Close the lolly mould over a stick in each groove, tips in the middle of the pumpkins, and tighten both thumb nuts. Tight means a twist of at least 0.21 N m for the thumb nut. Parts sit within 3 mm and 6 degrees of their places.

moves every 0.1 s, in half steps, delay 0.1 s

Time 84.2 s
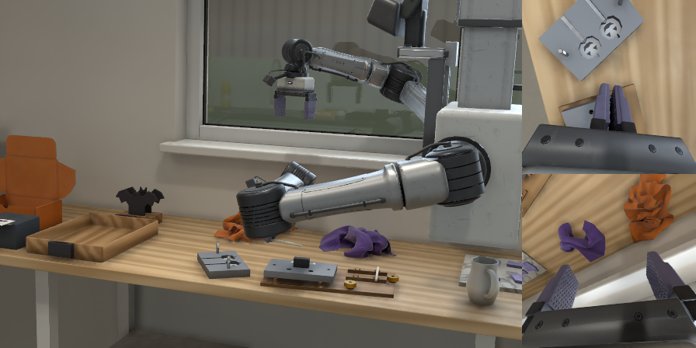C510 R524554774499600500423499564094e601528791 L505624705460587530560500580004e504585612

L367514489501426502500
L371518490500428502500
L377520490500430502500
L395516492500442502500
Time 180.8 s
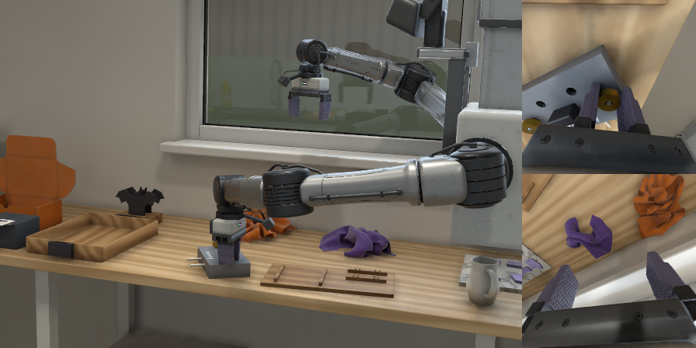C510 R534553771499600500423499564094e611528788 L482638696500600500464500407027e515578623

hold
hold
L502500500
hold
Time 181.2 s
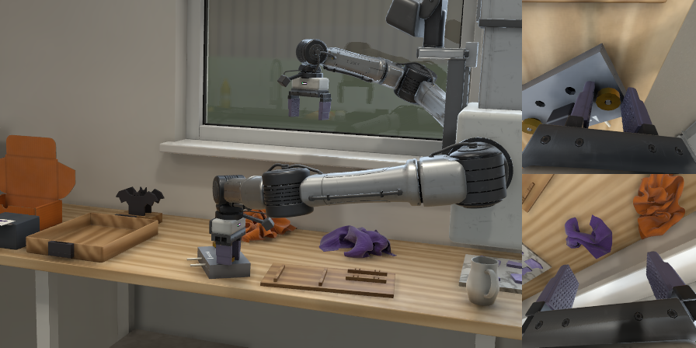C510 R533553771499600500423499564094e611528788 L482638696500600500463500407039e515578623

hold
L500476500
L500450500
L502412499501500502500
L508392494505500505500
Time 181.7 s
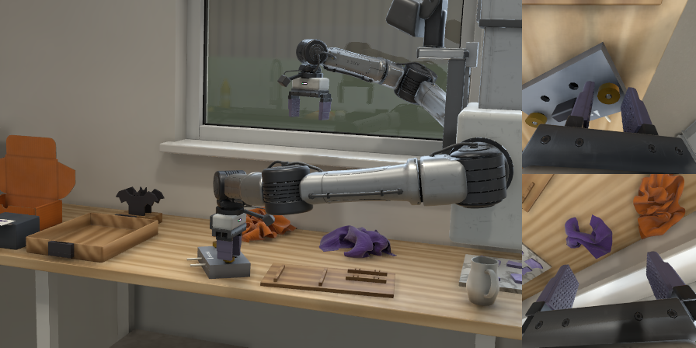C510 R534553771499600500423500564094e611528788 L482635696500600500463500407039e515575622

L521394481514500518500
L535416468524500529500
L551436455531500539500e483474378
L558442451537500542500e488482375
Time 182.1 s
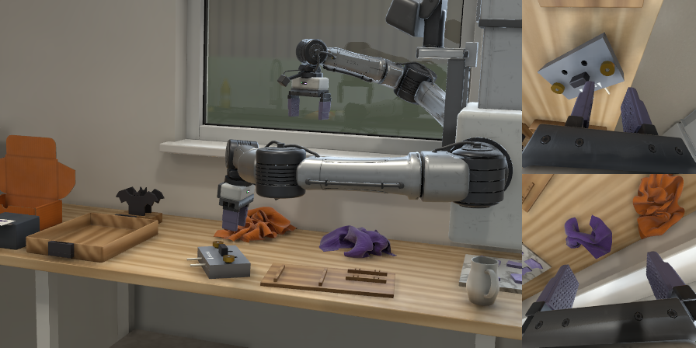C510 R533553771499600500423499564094e611528788 L485615694491599507463503407039e511565609

L554454458534502537500e496490400
L539468469524502527500
L520482485513500514500
L507494496505500505500
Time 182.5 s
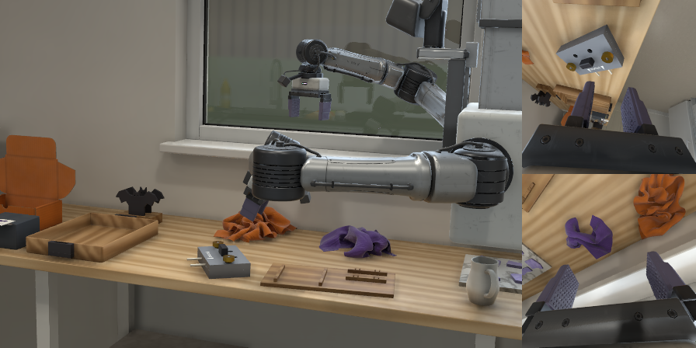C510 R534554770499600500423500564094e611528788 L496604684464588530460515410039e510562589

hold
L500502502500500500500
L500500500
L500500500
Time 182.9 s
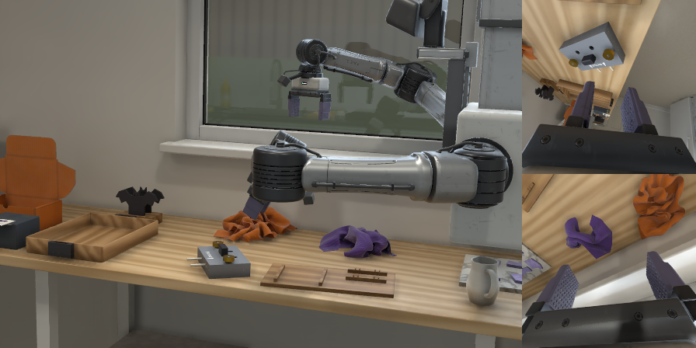C510 R534553771499600500423499564094e611528788 L497603684462586532460516410039e510562587

hold
hold
hold
hold
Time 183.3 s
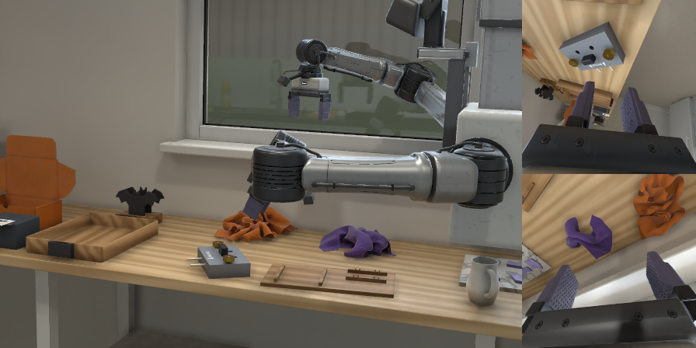C510 R534553771499600500423499564094e611528788 L497603684462586532460516410039e510562587

hold
hold
hold
hold
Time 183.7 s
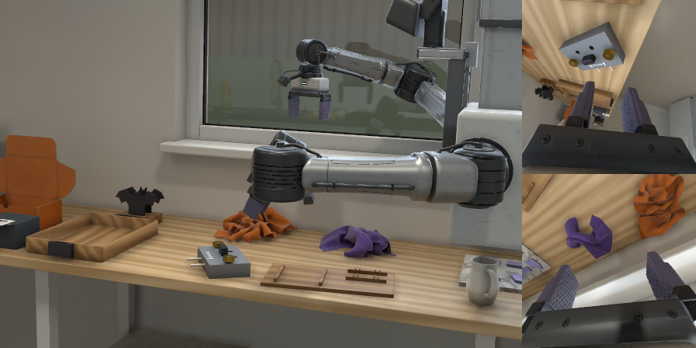C510 R534553771499600500423499564094e611528788 L497603684462586532460516410039e510562587

done
